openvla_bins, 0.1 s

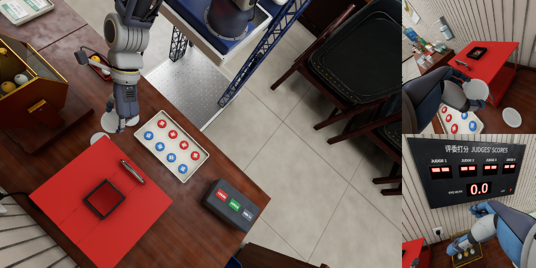R -289 -382 313, -9 95 30, -93 3 -37, 81, tips 13 -10 103, 18 89 104, 3 90 105, -11 90 102. L -226 -37 566, -57 43 70, -44 -88 18, 34, tips 14 -8 104, 13 -72 105, 6 -38 53, -9 -36 47. Camera 1616, 23 -30 -92

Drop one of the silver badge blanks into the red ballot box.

128 128 128 128 128 128 255 128 128 128 128 128 128 128 128 128 128 128 128 129 141 117 129 141 134 59 128 128 128 128 128 128 128 128 128 128 128 128
